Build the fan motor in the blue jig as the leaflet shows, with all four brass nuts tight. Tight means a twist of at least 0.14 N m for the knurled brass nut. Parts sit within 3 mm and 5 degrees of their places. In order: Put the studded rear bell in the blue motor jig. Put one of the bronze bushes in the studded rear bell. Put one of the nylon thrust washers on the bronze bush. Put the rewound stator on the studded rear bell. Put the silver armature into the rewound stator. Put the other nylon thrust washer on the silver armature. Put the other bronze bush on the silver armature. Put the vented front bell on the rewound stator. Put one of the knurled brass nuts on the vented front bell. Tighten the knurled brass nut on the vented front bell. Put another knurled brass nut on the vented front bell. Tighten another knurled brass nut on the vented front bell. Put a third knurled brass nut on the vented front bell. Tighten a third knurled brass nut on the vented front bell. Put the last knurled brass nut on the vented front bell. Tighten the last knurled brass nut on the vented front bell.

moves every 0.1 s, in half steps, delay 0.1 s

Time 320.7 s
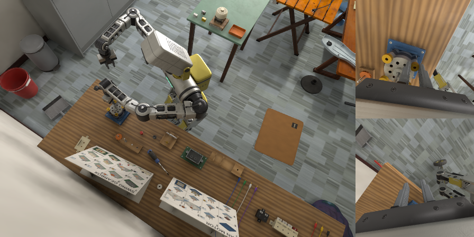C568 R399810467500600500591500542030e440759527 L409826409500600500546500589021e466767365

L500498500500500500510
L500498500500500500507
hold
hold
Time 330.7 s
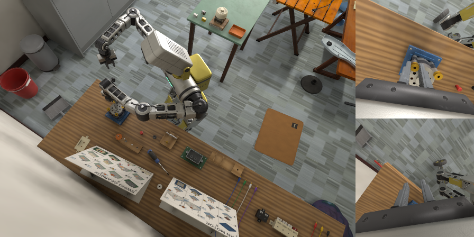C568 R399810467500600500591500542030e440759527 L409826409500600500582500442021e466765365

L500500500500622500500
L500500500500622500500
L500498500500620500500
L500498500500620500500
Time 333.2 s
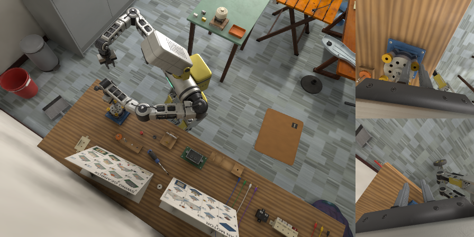C568 R399810467500600500591500542030e440759527 L409826409500600500545500589021e466767365

hold
L500500500
L502488499
L504466499500498500500
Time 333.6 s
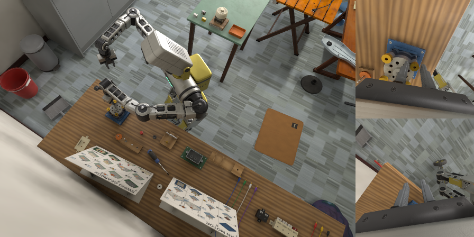C568 R399810467500600500591500542030e440759527 L409826409500600500546500589030e466767365

L523454492500494500506
L556456485500490500500
L584464473500484500508
L597476469502482499500
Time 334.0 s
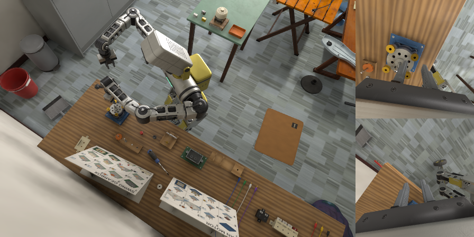C568 R399810467500600500591500542030e440759527 L414818407500600500542500591036e467762358

L599486462501480497506
L595488451499480498500
L584486436499480498505
L573488424499480498500
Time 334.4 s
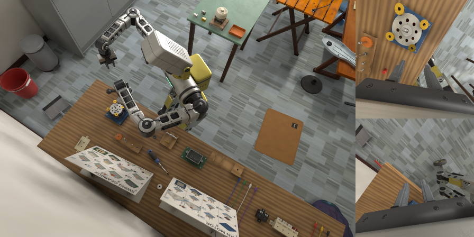C568 R399810467500600500591500542030e440759527 L435814399499600500529500596050e474758338

L564490415501480497503
L554490410501480497500
L544490419499482498500
L532492438499488498500
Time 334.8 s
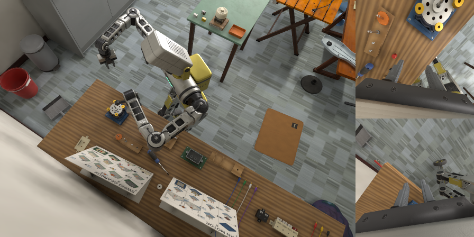C568 R399810467500600500591500542030e440759527 L449811382500600501515500599058e487757320

L517496464499494498500
L507498485
L503500497500498500503
hold
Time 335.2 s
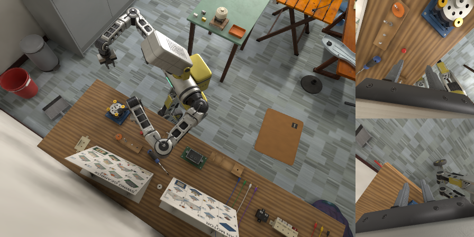C568 R399810467500600500591500542030e440759527 L453810373500600500509500600058e494757313

L500500500500500500500
hold
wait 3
L497502499
hold
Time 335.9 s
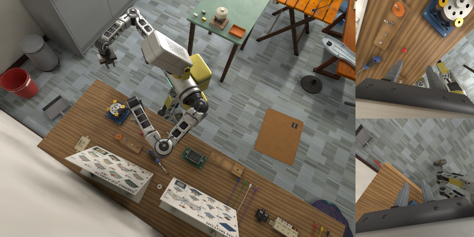C568 R399810467500600500591500542030e440759527 L453810373500600500508500600061e494757313

hold
hold
hold
hold
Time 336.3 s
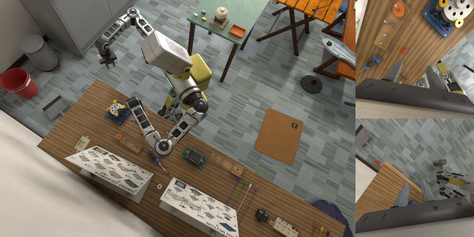C568 R399810467500600500591500542030e440759527 L453810373500600500508500600061e494757313

hold
hold
hold
hold
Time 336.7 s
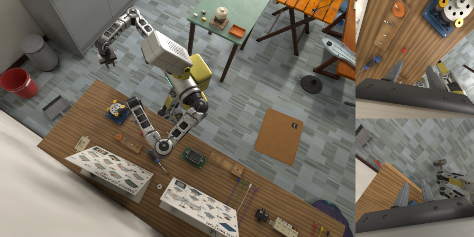C568 R399810467500600500591500542030e440759527 L453810373500600500508500600061e494757313

done
